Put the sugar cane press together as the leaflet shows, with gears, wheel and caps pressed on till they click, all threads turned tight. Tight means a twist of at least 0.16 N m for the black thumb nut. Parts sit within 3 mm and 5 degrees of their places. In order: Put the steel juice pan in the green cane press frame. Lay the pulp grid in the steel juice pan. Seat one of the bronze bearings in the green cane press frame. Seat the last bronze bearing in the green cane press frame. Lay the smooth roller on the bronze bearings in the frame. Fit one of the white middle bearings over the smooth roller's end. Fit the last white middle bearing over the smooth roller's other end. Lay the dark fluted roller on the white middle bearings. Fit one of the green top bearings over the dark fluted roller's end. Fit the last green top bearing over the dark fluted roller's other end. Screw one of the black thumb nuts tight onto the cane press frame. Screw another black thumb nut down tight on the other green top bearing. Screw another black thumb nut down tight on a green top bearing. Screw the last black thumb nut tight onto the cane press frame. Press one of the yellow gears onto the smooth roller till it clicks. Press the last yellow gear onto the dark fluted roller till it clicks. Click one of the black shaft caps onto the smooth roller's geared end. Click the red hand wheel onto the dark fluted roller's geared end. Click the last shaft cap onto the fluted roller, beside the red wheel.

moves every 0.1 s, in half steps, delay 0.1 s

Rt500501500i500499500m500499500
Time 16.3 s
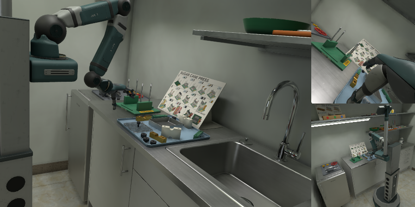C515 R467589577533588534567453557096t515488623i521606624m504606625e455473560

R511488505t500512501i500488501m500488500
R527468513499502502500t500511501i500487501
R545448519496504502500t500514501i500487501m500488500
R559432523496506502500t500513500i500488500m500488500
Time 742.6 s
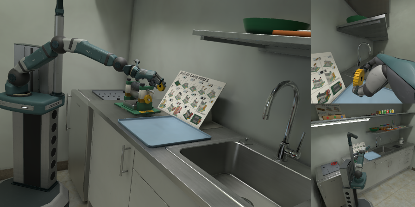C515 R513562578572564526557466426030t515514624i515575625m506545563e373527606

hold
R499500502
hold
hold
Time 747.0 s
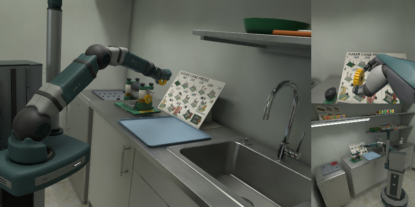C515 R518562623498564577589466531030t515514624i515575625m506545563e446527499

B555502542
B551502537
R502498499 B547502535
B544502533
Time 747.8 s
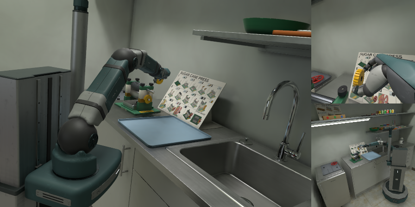C515 R513562630480564574579466551030t515514624i515575625m506545563e472527493

B523500515
B518500511
B514500510
B510500508
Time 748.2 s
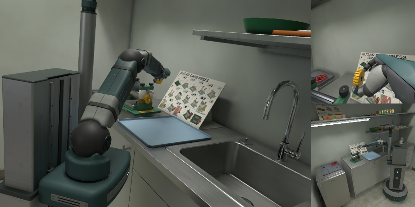C515 R513562631477564573577466554030t515514624i515575625m506545563e479527492

B505500505
hold
hold
B500500500 E502500
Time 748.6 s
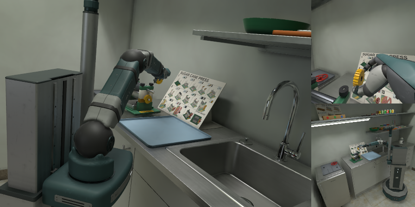C515 R513562631476564573576466555030t515514624i515575625m506545563e481527492

E518500
E546499
E580498
E610497
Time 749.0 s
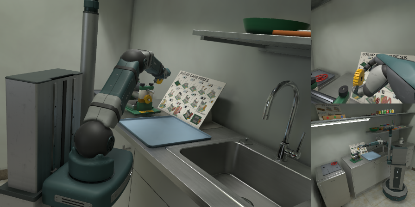C515 R513562631476564573576466555030t515514624i515575625m506545563e481527492

E628497
E631497
E618498
E591498
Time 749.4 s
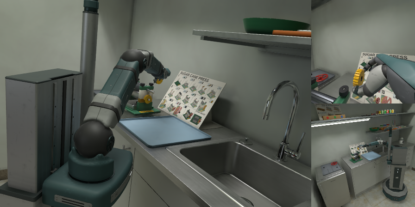C515 R513562631476564573576466555030t515514624i515575625m506545563e481527492

E554499
hold
hold
hold
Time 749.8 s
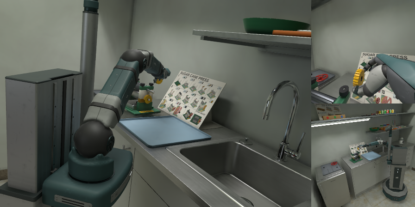C515 R513562631476564573576466555030t515514624i515575625m506545563e481527492

hold
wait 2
R494500475
R488502449
R483504428501500498500
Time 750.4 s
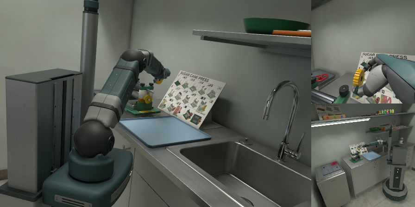C515 R513563630476564573576466555030t515514624i515575625m506545563e481525491

R481518420503500495500
R486540433506498490500
R491558453509498486500
R497566478510498483500
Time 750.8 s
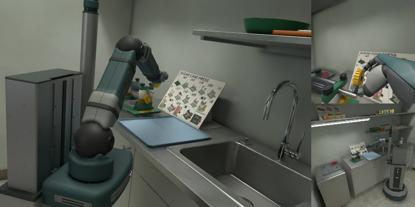C515 R510567614479562575575461554030t515514624i515575625m506545563e478515480

R501560496509498486500
R504542507506498490500
R502528510504500493500
R502512508
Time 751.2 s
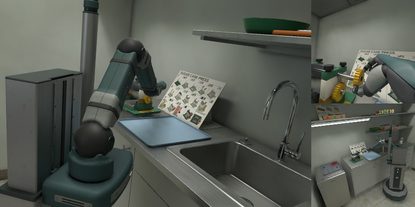C515 R510579612484559579569450552030t515514624i515575625m506545563e479518483

hold
R500500500
hold
hold
R500498498500500500500
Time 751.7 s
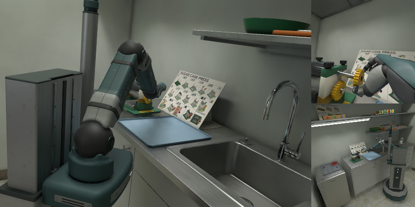C515 R510580614485559579568448551030t515514624i515575625m506545563e479519485

R500498498
hold
R500500500
R499500504499500502500
R496500509
R495500512499500502500
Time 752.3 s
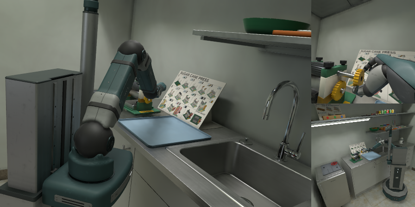C515 R510580614484559579569449552030t515514624i515575625m506545563e479519485

R494498510
R494498508498498500500
R494498508
R494500510
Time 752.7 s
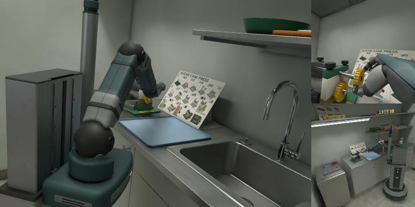C515 R509580616483560578569450553030t515514624i515575625m506545563e479520486

R494500508
R492500508
R492498508500498500500
R494500508
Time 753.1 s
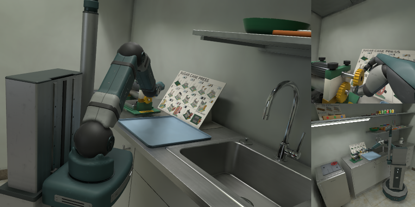C515 R507580618482560578568450554030t515514624i515575625m506545563e479521487

R494500508
R494500508
R494498508500500502500
R494498508
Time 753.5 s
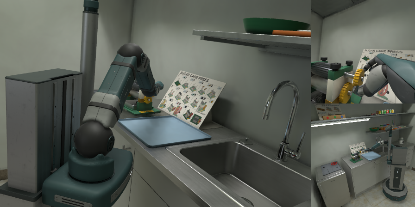C515 R506580620481560578568451554030t515514624i515575625m506545563e479522488

R494498508502498500500
R492500508
R492500508
R494500508
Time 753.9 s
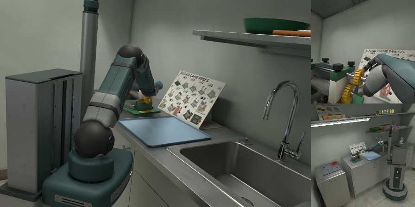C515 R505580622481559578568450555030t515514624i515575625m506545563e478523489

R494500510
R492500510500498502500
R492498508
R494498508
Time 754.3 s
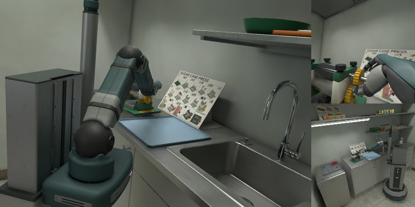C515 R503580624480559578567451555030t515514624i515575625m506545563e478524490

R494498508
R494500508500498500500
R494500508
R494500508
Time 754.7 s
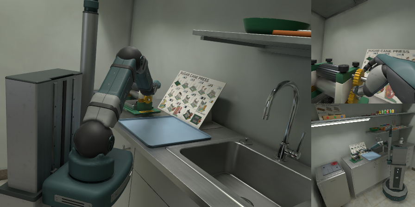C515 R502580626479559578567451556030t515514624i515575625m506545563e477525491

hold
hold
hold
R498498500t503525495i502477495m500500499
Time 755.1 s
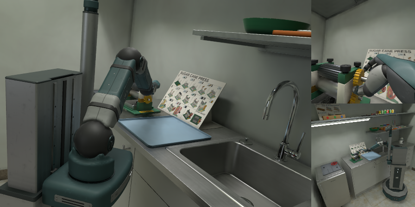C515 R501580627478559578567451556030t515514624i515575625m506545563e477526492

R495498505t503526494i503476494
R494500510500498500500t503527494i503475494
R494500510
R492498510
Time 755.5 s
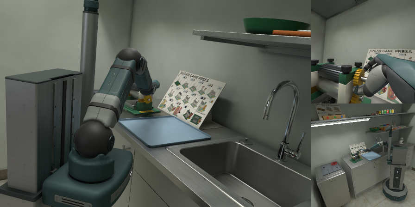C515 R500580628478559578566451556030t515515624i515575625m506545563e477527492

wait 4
R495500505
hold
hold
R498500500
hold
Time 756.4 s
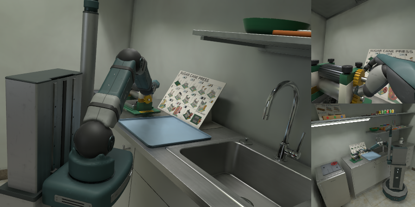C515 R500580628478559578566451556030t515514624i515574625m506545563e477527493

R499500502
hold
R500500500500500500500
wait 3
Rt501522496i502481496
Rt500508499i501492499
Rt500499500i500501500
Rt500497500i500503500
R498500500t500496500i500505500
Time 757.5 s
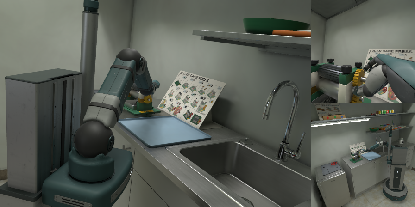C515 R500580628478559578567451556033t516512624i515575625m506545563e477527493

Rt500492500i500512500m500499505
Ri500510500m500498507
Rt500498500m500499509
R500498498i500501500m500500506
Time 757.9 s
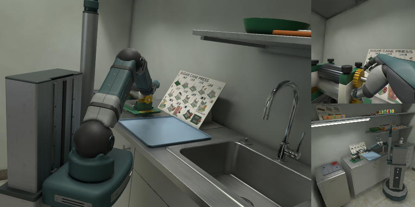C515 R500580628478559578567451556045t516505624i515586625m506543568e477527493

R501484485m500501504
R503468470m500500503
R500448465
R493434471m500500501
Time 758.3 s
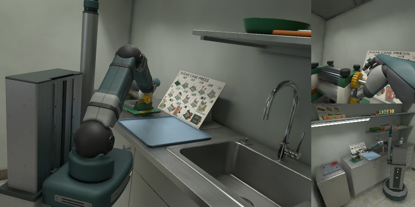C515 R500576624478559578567451556043t516506624i515586625m506543574e477524490

R486434485
R481440496
R482454502500498500500
R486466503500498500500
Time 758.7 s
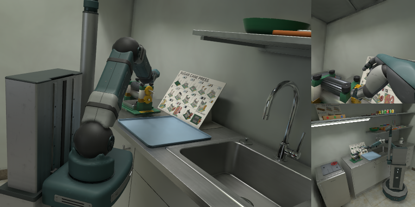C515 R497563621477559578566451557043t516506624i515586625m506544574e475517483

R492480502
hold
hold
hold
hold
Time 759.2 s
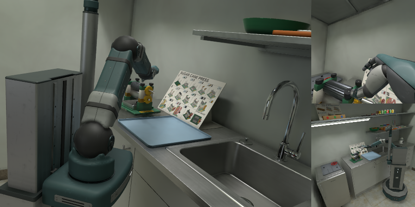C515 R496559622477559577566451557043t516506624i515586625m506544574e474516482

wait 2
B498500496
B494500488
B489500478
B484500469
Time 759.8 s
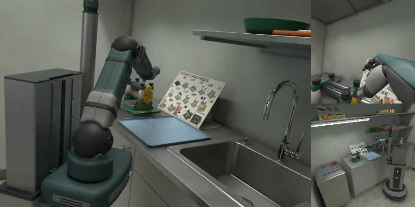C515 R499559621479559578567451556043t516506624i515586625m506544574e474516482

R501500498 B480501460
B476501451
B473501444
B469502438
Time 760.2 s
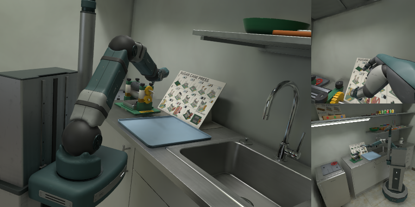C515 R514559615489559580574451546043t516506624i515586625m506544574e471516481

R500498500 B466502431
R502498499 B464502427
B462503423
R502500499 B460503419
